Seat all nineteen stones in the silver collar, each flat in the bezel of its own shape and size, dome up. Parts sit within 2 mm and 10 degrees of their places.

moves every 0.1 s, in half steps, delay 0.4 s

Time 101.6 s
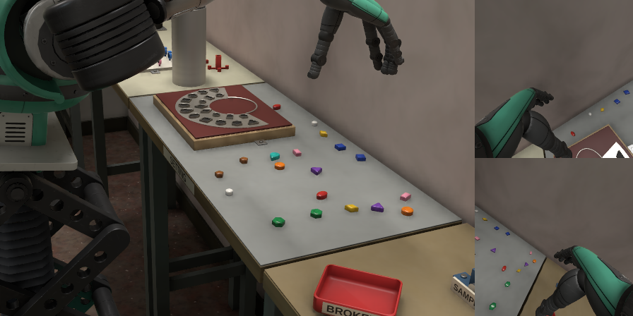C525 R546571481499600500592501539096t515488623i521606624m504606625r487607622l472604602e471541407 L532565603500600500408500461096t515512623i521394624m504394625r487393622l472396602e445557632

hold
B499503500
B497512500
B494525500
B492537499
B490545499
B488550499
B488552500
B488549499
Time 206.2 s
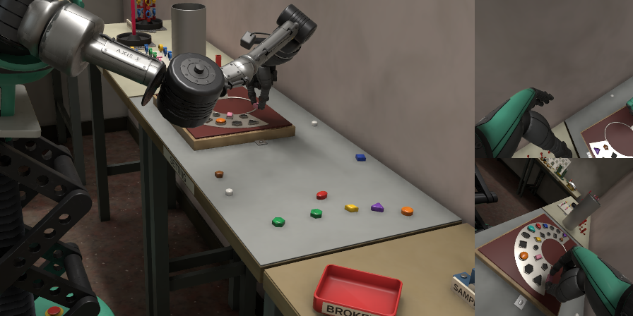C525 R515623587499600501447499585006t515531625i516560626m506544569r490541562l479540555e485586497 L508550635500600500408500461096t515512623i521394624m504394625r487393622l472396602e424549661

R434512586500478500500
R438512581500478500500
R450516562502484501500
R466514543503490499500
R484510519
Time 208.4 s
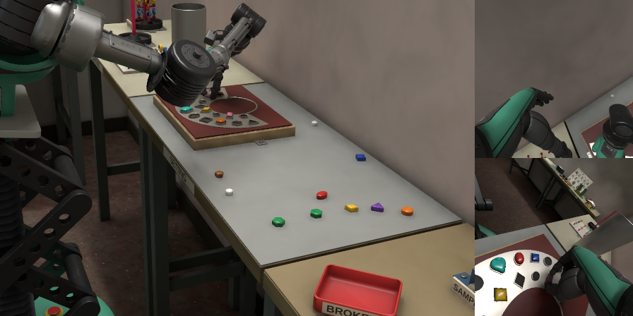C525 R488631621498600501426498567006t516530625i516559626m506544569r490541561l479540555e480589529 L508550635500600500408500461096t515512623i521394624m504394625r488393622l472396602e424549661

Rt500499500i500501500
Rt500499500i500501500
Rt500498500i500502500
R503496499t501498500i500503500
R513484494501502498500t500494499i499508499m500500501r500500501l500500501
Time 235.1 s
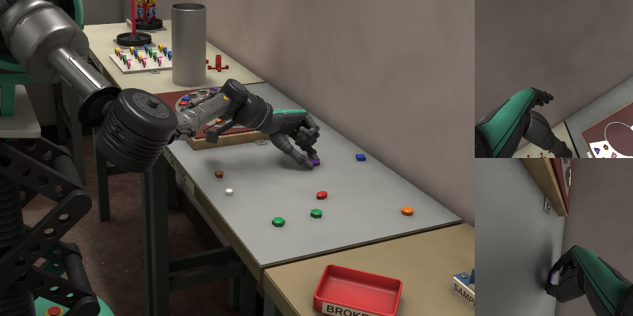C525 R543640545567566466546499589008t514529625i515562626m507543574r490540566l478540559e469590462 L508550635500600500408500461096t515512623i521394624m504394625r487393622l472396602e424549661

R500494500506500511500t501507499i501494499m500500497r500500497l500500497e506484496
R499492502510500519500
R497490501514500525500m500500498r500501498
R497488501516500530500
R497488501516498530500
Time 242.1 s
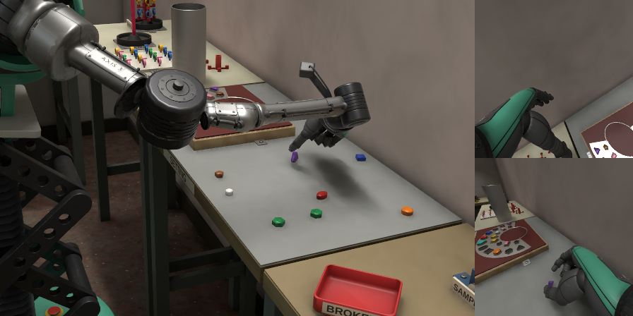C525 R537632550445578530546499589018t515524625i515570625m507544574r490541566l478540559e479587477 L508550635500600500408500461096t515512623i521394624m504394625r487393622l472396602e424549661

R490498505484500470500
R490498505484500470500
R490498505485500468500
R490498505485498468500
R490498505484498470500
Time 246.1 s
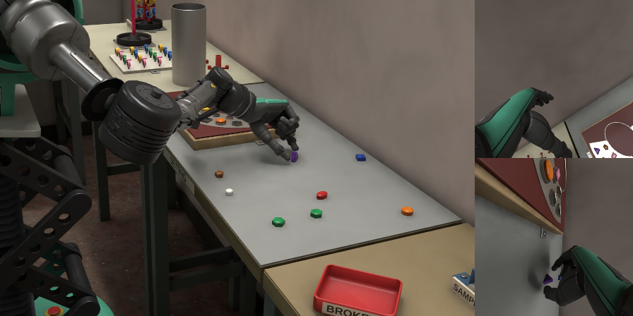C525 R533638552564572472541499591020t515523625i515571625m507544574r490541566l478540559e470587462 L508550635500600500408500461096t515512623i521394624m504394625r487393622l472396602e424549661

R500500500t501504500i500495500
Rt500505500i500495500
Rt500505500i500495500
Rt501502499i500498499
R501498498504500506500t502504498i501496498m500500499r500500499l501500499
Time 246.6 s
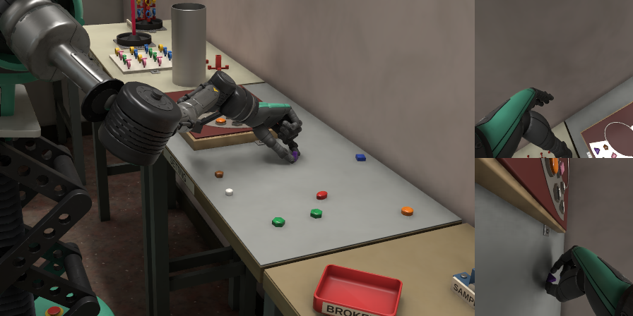C525 R534640551564572472541499591008t515531625i515564625m507544574r490541566l478540559e470587462 L508550635500600500408500461096t515512623i521394624m504394625r487393622l472396602e424549661

R503496499506500513500m500500497r500500497l501500498
R505492498509500521500t501506499i501495499
R505490498512500529500m500500497r500500497l500500498
R506490496515500532500m500500497l500500498
R505490498515502532500
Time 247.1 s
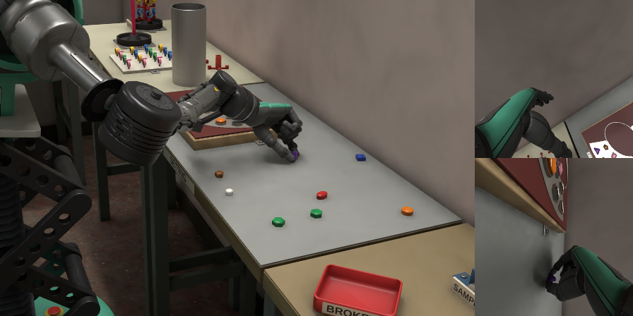C525 R534640551562574473541499591005t515533624i516562625m507544574r490541565l479540559e470587462 L508550635500600500408500461096t515512623i521394624m504394625r487393622l472396602e424549661

R505492498515502532500r499501498
R505492498515500532500
R508492497515500532500
R506494496515500532500
R505494498515500532500
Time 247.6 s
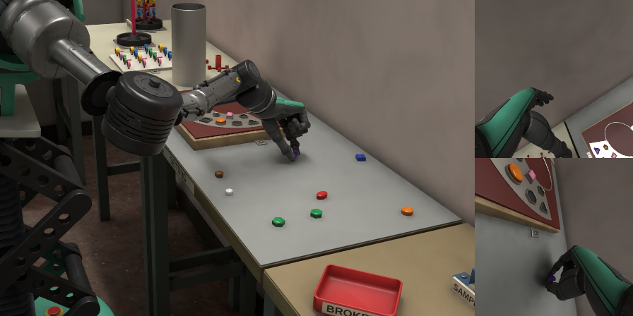C525 R535638551541589482542499591005t515533625i516562625m507544569r491540562l479540556e471583461 L508550635500600500408500461096t515512623i521394624m504394625r487393622l472396602e424549661

R505494498515502532500
R507494498515502532500
R506496496515500532500
R506496496517500533500
R506496496517502533500
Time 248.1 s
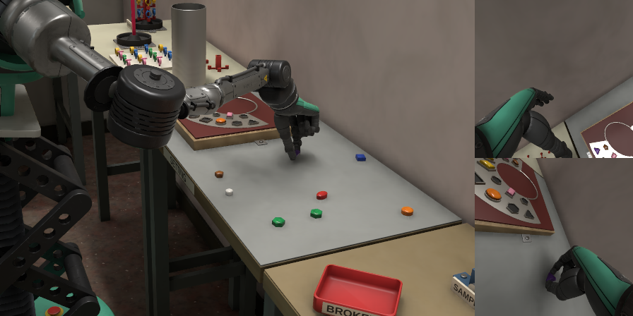C525 R535638551515599494543499590005t515533625i516562625m507544569r490541561l479540555e472580461 L508550635500600500408500461096t515512623i521394624m504394625r487393622l472396602e424549661

R506498496515502532500
R508500497515500532500
R506500496515500532500
R506500496516500530500
R506500496516502530500e514508525
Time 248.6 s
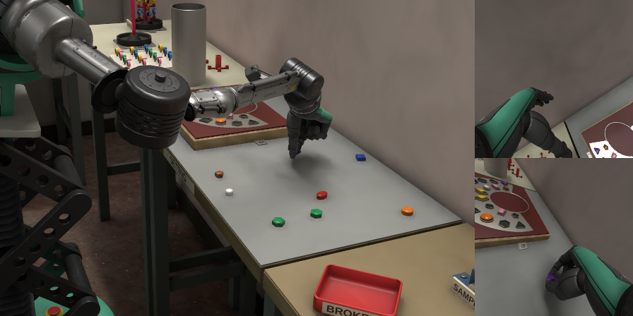C525 R536637550486599508544499590005t515533625i516562625m507544569r490541561l479540555e474582464 L508550635500600500408500461096t515512623i521394624m504394625r487393622l472396602e424549661

R505502498515502527500
R505504498511500521500
R503508499509500516500
R501512498
R500516500
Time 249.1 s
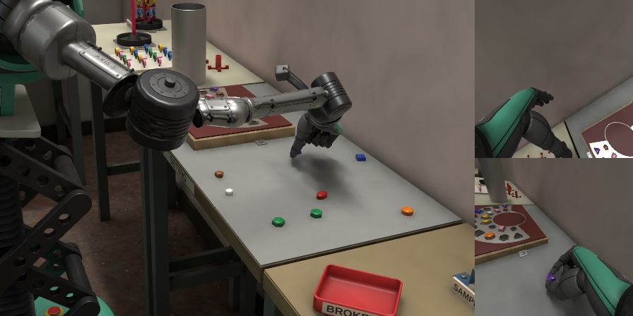C525 R537637550461589521545499589005t515533625i516562625m507544569r490541561l479540555e477585471 L508550635500600500408500461096t515512623i521394624m504394625r487393622l472396602e424549661

R500514500
R500510500
hold
hold
R498502499499500502500t499503499i500496499
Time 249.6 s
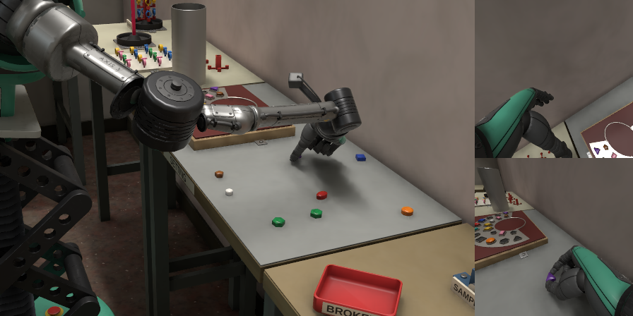C525 R537639550452584526545498589005t515533625i516562625m507544569r490541561l479540555e478587475 L508550635500600500408500461096t515512623i521394624m504394625r487393622l472396602e424549661

R498500499t500501500i500499500
Rt500499500i500501500
Rt500498500i500501500
Rt500497500i500502500
R500498500t500497500i500502500
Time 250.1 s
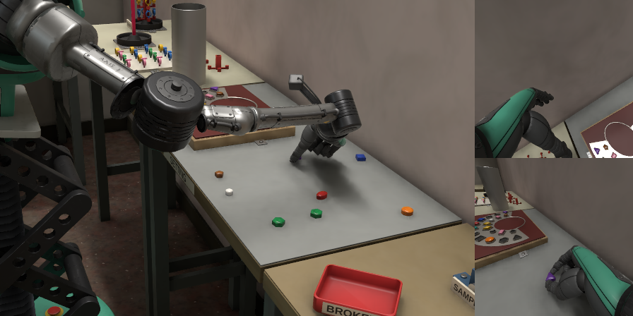C525 R537640550452584526546499589004t516534625i515562626m507544569r490541561l479540555e479588476 L508550635500600500408500461096t515512623i521394624m504394625r488393622l472396602e424549661

Rt500492500i500505500m500500501r500500501l500500501
Rt500490500i500506500m500500502r500500502l500500502
R500492500t499493500r500499503
R500482500t499497500m499500502r500499503l500500502
R500470500t499500500m499500502r500499503l500500502
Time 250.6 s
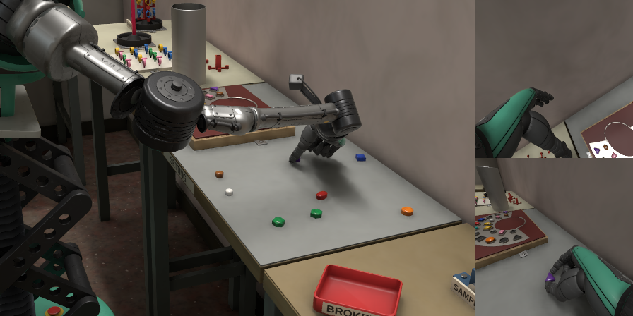C525 R537640550452584526546499589008t516531625i516565626m507544569r490541561l479540555e479587476 L508550635500600500408500461096t515512623i521394624m504394625r487393622l472396602e424549661

R498464499m500500502r500500502
R498472499m500500502
Rm500500502r500500501l501500501
hold
hold
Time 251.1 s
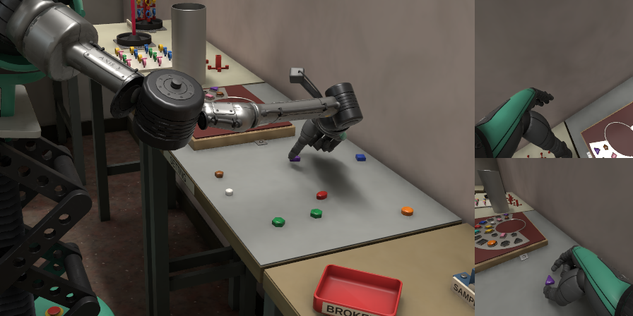C525 R537637550452584526546499589019t515523625i516570626m506544572r490540564l478540558e479586475 L508550635500600500408500461096t515512623i521394624m504394625r487393622l472396602e424549661

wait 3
R499500502498494495500t500499500i499500500
R499500504495490490500
R496498505492484482500
R494500504490480477500
R494500504491478475500
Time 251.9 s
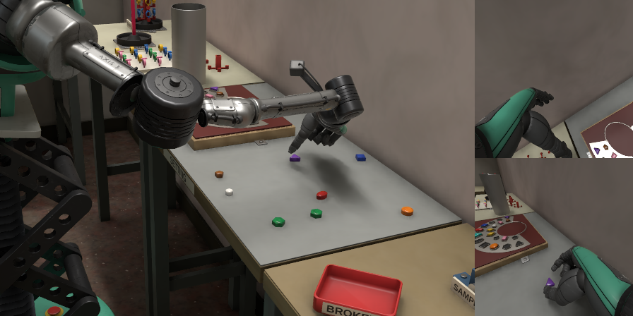C525 R537633550452584526546499589019t515523625i516571626m506544574r490540566l479539560e479585474 L508550635500600500408500461096t515512623i521394624m504394625r487393622l472396602e424549661

R494500504491476473500
R494500504491476473500
R494500504494476472500
R494502504496476473500
R494502504496478473500
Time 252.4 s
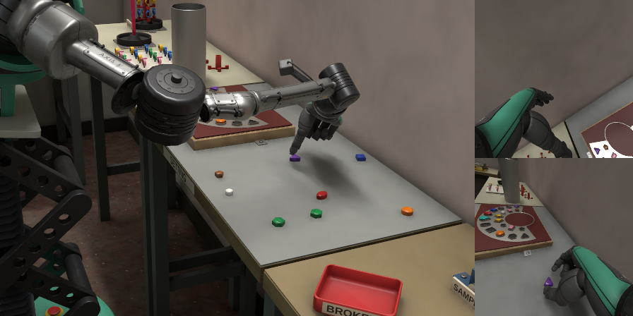C525 R536634550465593513530498595020t515522625i515571626m506544574r490540566l479539560e479584474 L508550635500600500408500461096t515512623i521394624m504394625r487393622l472396602e424549661

R494502504496478473500e496492488
R492504503497478475500
R495506502499482480500
R496510500500488485500
R498506499501494492500
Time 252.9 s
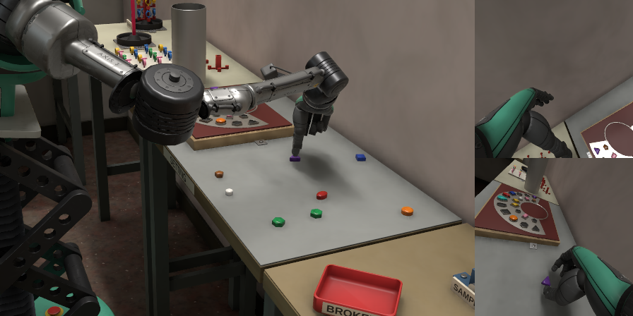C525 R536634551487599503509498600020t515522625i515571626m506544574r490540566l479539560e479583473 L508550635500600500408500461096t515512623i521394624m504394625r487393622l472396602e424549661

hold
R500498500
hold
hold
hold
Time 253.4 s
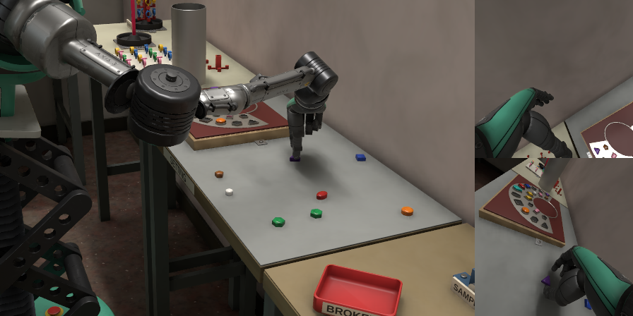C525 R535636551500600501497499600020t515522625i515571626m506544574r490540566l479539560e478583470 L508550635500600500408500461096t515512623i521394624m504394625r487393622l472396602e424549661

hold
R499510502t500506500i500493500
R499518502
R500520500t500506500i500493500
R500512500t500505500i501492500
R500506500t500505500i501493500
Rt500505500i501492500
Rt500503499i500495498
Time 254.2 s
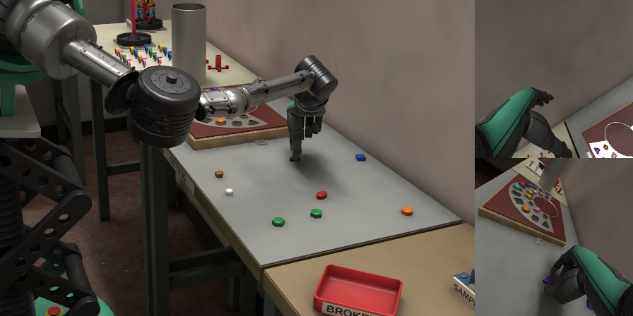C525 R535638551500600502497498600014t515526625i515566626m506544574r490540566l479539560e478584471 L508550635500600500408500461096t515512623i521394624m504394625r487393622l472396602e424549661

Rt501504498i501494497m500500497r500500497l500500498
R498498499
R497480503i501496499m500500497r500500497l500500497
R491458512500496500500m500500497r500501498
R475446537500488500500
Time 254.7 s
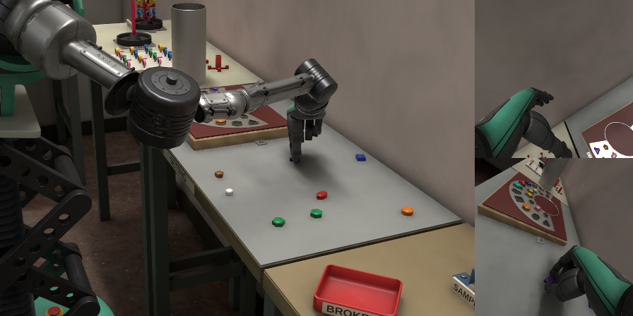C525 R536639551500600502498498600008t515529625i515560626m506544574r490540566l479539560e478584471 L507550635500600500408500461096t515512623i521394624m504394625r488393622l472396602e424549661

R453450565500478500500
R440464586500470500500t500505499m500500499r500501498l500501499e523496541
R436478593500468500500
R437488594500468500500
R440494588500470500500
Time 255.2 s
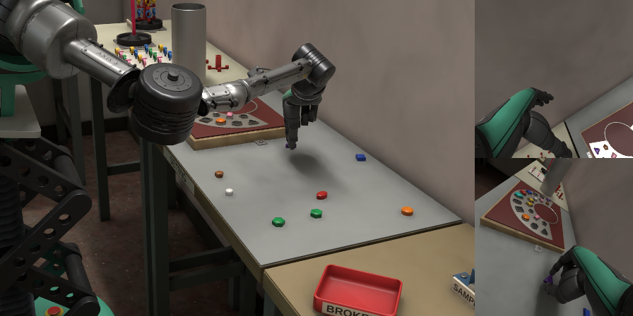C525 R532632556500600502492498600008t515529624i516560626m506544569r490541562l479540556e478583471 L508550635500600500408500461096t515512623i521394624m504394625r487393622l472396602e424549661

R451500569500476500500
R466504549500484500500
R482506525500492500500
hold
hold
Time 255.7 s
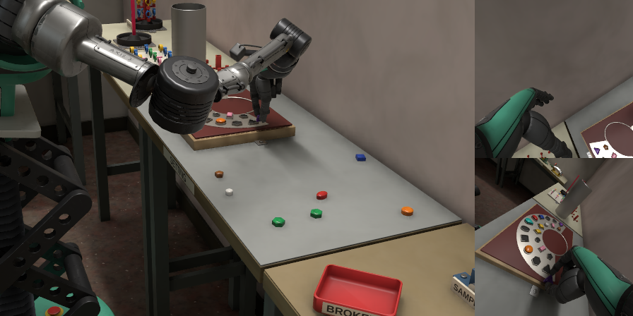C525 R518627577500600501468499595008t515529624i516560626m506544569r490542561l478541555e484584484 L508550635500600500408500461096t515512623i521394624m504394625r487393622l472396602e424549661

hold
hold
hold
hold
R503506499
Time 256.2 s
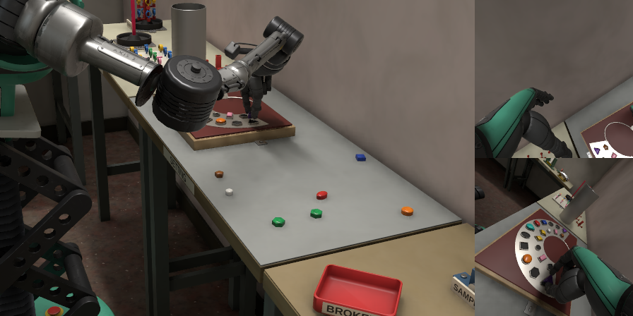C525 R513628583500600501461499592008t515529624i516560626m506544569r490542561l478541555e485585490 L508550635500600500408500461096t515512623i521394624m504394625r487393622l472396602e424549661

R503512499499502502500
R502516501
R500514500
R500510500
hold
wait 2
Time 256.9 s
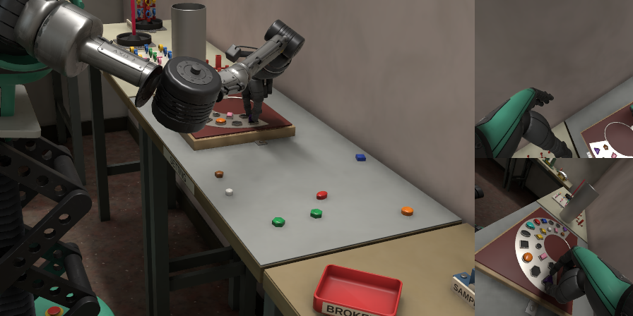C525 R514630583499600501462499592008t515529624i516560626m506544569r490542561l478541555e484586490 L508550635500600500408500461096t515512623i521394624m504394625r487393622l472396602e424549661

Rt501502499i500498499
R500500500t500501500i500500501
Rt500499500i500501500
Rt500498500i500502500
Rt500497500i500502499
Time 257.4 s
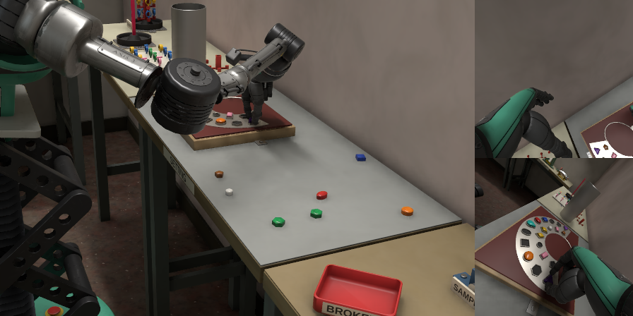C525 R514632583499600501462499592008t515529624i516560626m506544569r490542561l478541555e484586490 L508550635500600500408500461096t515512623i521394624m504394625r487393622l472396602e424549661

R498494499t500497500i500503500
R500478494t500493500i499509499m500500502r500500502l500500501
R507462483t500496500m500499503l500500502
R518460455498504499500t500499500m500499504e500476468
R530468428498506499500i500502500r500500502l500500502e495474448
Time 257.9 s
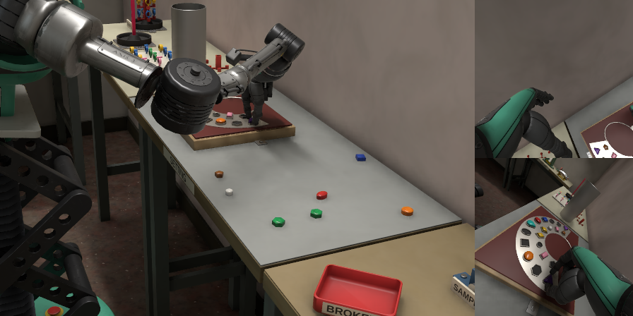C525 R514632583499600501462499592010t515528624i516562626m506544569r490542561l478541555e484586490 L508550635500600500408500461096t515512623i521394624m504394625r487393622l472396602e424549661

R538482408500506500500m500500502r500500502
R541494402502506501500m500500502
R541502400500506500500r500499501l501499501
R541508402500506500500r500499501
R540512404500506500500
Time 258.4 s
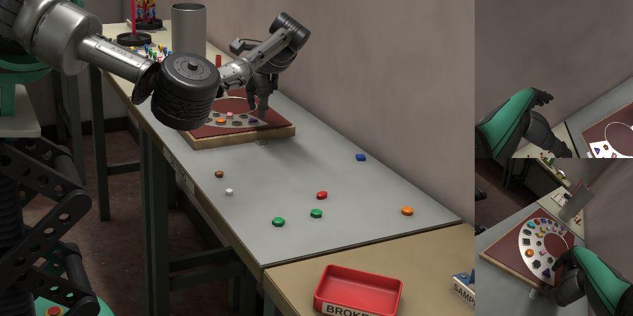C525 R516625578499600500463499593019t515523624i515571625m506543572r490542563l478541557e484582484 L508550635500600500408500461096t515512623i521394624m504394625r488393622l472396602e424549661

R542514405500506500500r500499501l500499501
R541516402498506499500e483486466
R541518402500506500500r500500501e486486471
R541520402500508500500
R541522407500508500500
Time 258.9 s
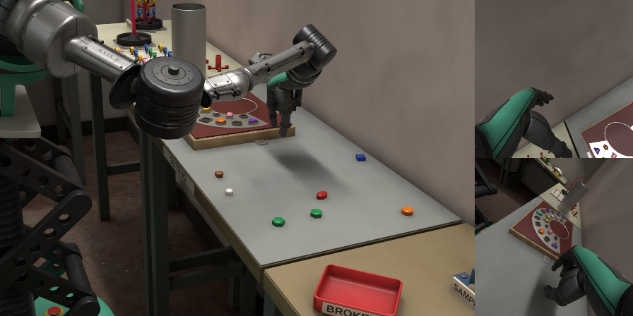C525 R528625551499600502469498595018t515524624i515571625m506543574r490541565l479540559e479580470 L508550635500600500408500461096t515512623i521394624m504394625r487393622l472396602e424549661

R538524408498506499500
R536526415498504499500
R528526434500504500500
R520522454500504500500
R510514476
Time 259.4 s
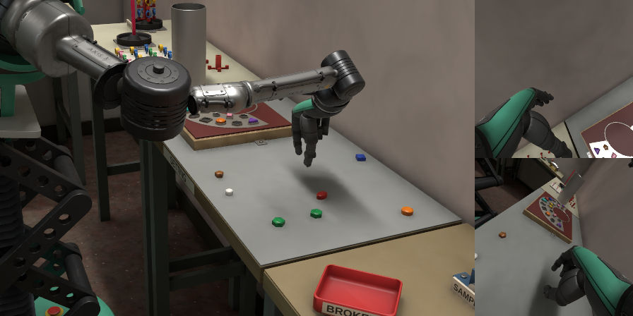C525 R538630526499600502475498597018t515524624i515571625m506543574r490540566l478539560e475578464 L508550635500600500408500461096t515512623i521394624m504394625r487393622l472396602e424549661

hold
hold
hold
hold
hold
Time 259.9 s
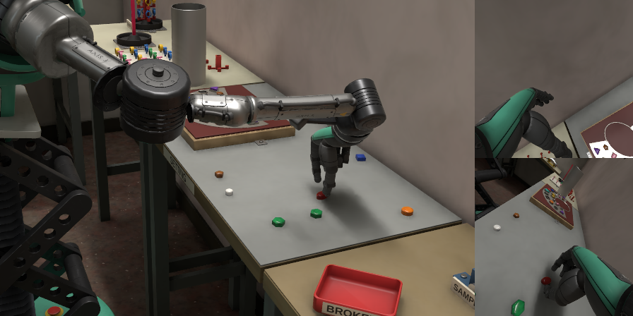C525 R545636511499600502478498598018t515524624i515571625m506543574r490540566l478539560e475579464 L508550635500600500408500461096t515512623i521394624m504394625r487393622l472396602e424549661

hold
R500510500500494500500t500505500i500496500
R499520502500490500500
R499522502i500496500
R500514500t500504500i500495500
R500506500t500504500
Ri500495500
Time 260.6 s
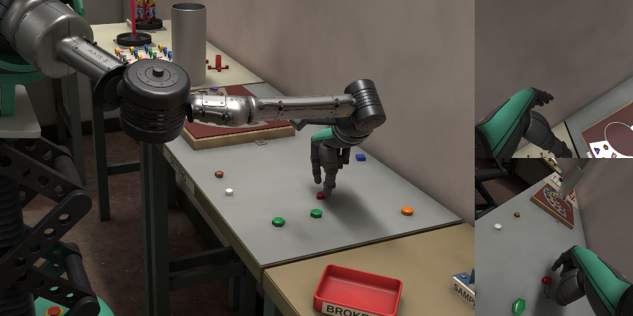C525 R545636511499600502477498597017t515524624i515570625m506543574r490540566l478539560e475579464 L508550635500600500408500461096t515512623i521394624m504394625r487393622l472396602e424549661

Rt500504500i500495500
Rt500505500i500495500
R499498502i500495500
R493482508t500503499i500497499
R484464518t500504498i501495498m500500498r500500498l501501498
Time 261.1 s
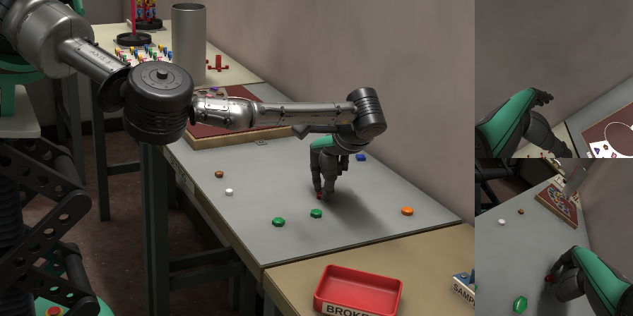C525 R545639511499600501474499596008t515530624i516563625m506543574r490540566l478539560e476581466 L507550635500600500408500461096t515512623i521394624m504394625r488393622l472396602e424549661

R464454542t500506498i501494498m500500497r500500497e484480470
R445460569t500507499i501494499l501500497
R430470586t500507499m500500497r500500497l500500498
R425480591500502500500
R425486591
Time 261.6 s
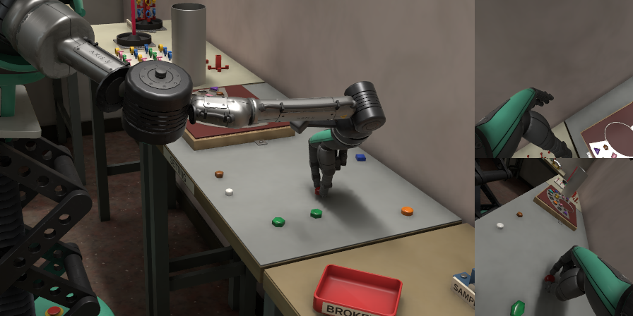C525 R543636512499600501474499596005t515531625i516560626m506543574r490540566l478539559e475580464 L508550635500600500408499461096t515512623i521394624m504394625r487393622l472396602e424549661

R427490594m500500498r500501499l500501499
R427492594e503500503
R425494593
R425494591502502501500
R425496593
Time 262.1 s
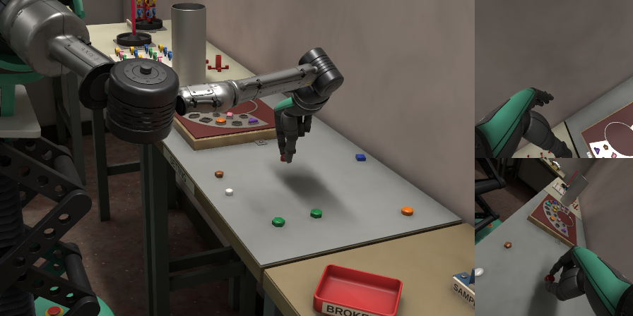C525 R527629533500600501474499597004t515533625i516560626m506543570r490540562l479539556e471577458 L508550635500600500408500461096t515512623i521394624m504394625r487393622l472396602e424549661

R425496591
R425496593
R427496594
R427498594500502500500
R428498590e524518559
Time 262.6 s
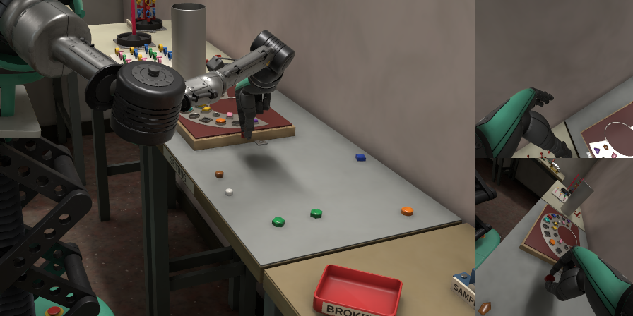C525 R508628556500600501476499597004t515532625i516560626m506544569r490541561l478540555e473579462 L508550635500600500408500461096t515512623i521394624m504394625r487393622l472396602e424549661

R431500582e523516561
R446502567502500501500
R462506547
R482504525
hold
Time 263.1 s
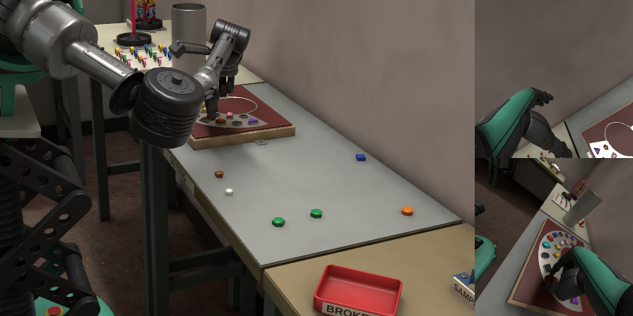C525 R490627580500600501476499597004t515533625i516560626m506544569r490541561l478540555e479585475 L508550635500600500408500461096t515512623i521394624m504394625r487393622l472396602e424549661

R498500499
hold
hold
hold
hold
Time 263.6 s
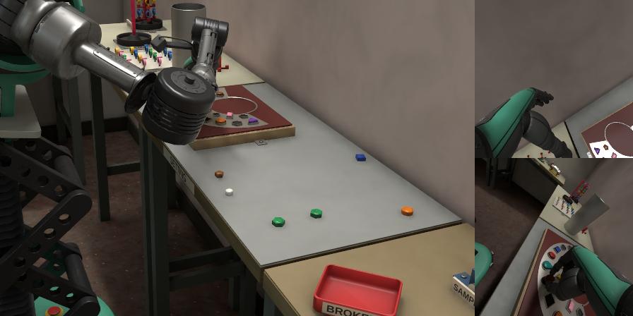C525 R481628590500600501476499597004t515533625i516560626m506544569r490541561l478540555e482588483 L508550635500600500408500461096t515512623i521394624m504394625r487393622l472396602e424549661

R501506498500494500500
R501512498500490500500
R501516498500490500500
R500514500
R500508500
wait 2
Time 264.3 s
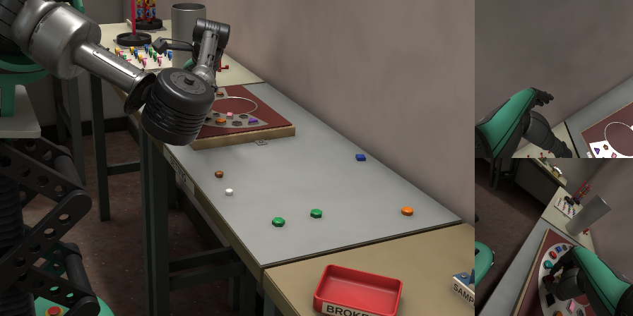C525 R481629590500600502473498596004t515533625i516560626m506544569r490541561l478540555e481589484 L508550635500600500408500461096t515512623i521394624m504394625r487393622l472396602e424549661

R500500500t500504499i500495499
R500502500t500501500i500498500
Rt500499500i500501500
Rt500499500i500501500
R500500500t500498500i500502500
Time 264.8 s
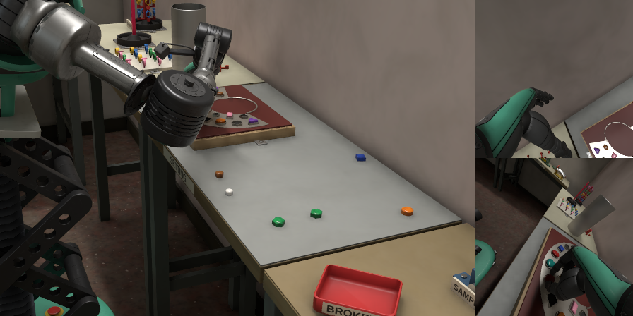C525 R481631590500600502471498596004t515533625i516560626m506544569r490541561l478540555e481589484 L508550635500600500408500461096t515512623i521394624m504394625r488393622l472396602e424549661

R500494500t500497500i500503500
R500480500t500494499i499507499m500500501r500500501l500500501
R498468499m500500502r500500502l500500502
R498474499t500498500m500499503r500499503l500499503
Ri500501500m500499503r500499503
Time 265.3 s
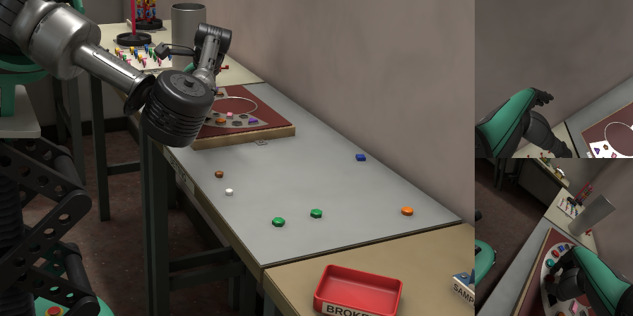C525 R481631590500600502471498596006t515531625i515561626m507543569r490541561l478540555e481589484 L508550635500600500408500461096t515512623i521394624m504394625r487393622l472396602e424549661

Rm500500502r500500502l501499502
Rm500500502r500500502
Rm500501502
Re491522505
Re479548511
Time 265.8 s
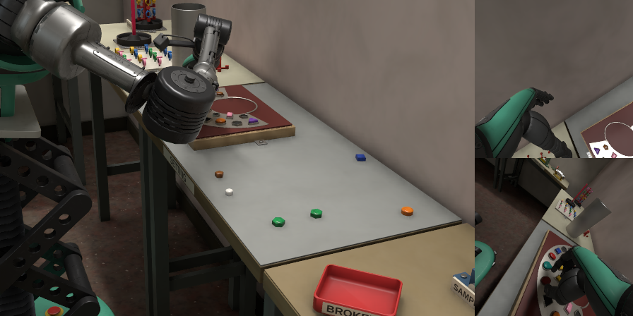C525 R481627590500600502471498596014t515526625i515568625m507543572r490540564l478540558e482588484 L508550635500600500408500461096t515512623i521394624m504394625r487393622l472396602e424549661

Re469564518
Re465564523
Re464564527
R500500500e460562531
Re458558535
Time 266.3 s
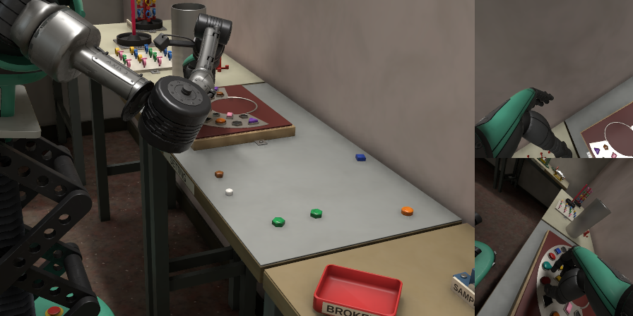C525 R481627590499600502471498596014t515526625i515568626m507543574r490540566l479539559e480592485 L508550635500600500408500461096t515512623i521394624m504394625r487393622l472396602e424549661

Re471538525
R501500498
hold
hold
hold
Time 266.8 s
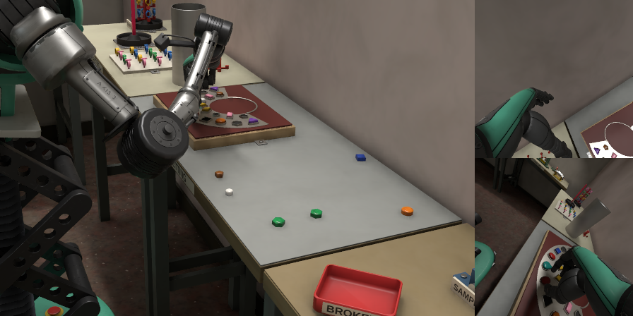C525 R481627590499600502471498596014t515526625i515568626m507543574r490540566l479539559e470608492 L508550635500600500408500461096t515512623i521394624m504394625r487393622l472396602e424549661

R503488488500506500500t500498500i500502500
R505478472500512500500
R512480447500520500500
R519492426500528500500
R521502414500534500500
R521508409500536500500
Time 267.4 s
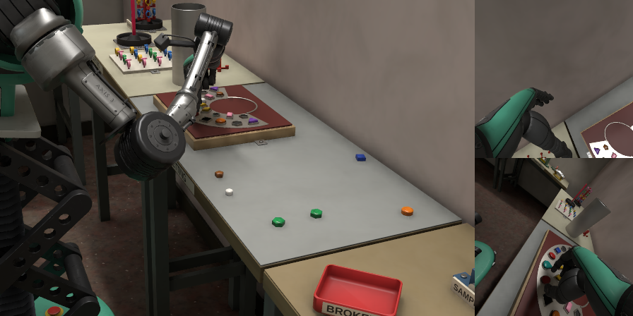C525 R481627590499600502471498596014t515526625i515568626m507543574r490540566l479539559e469610492 L508550635500600500408500461096t515512623i521394624m504394625r487393622l472396602e424549661

R522510412500536500500
R522514412497536501500e448476413
R522516412497534501500
R522518412500534500500
R522518412500534500500
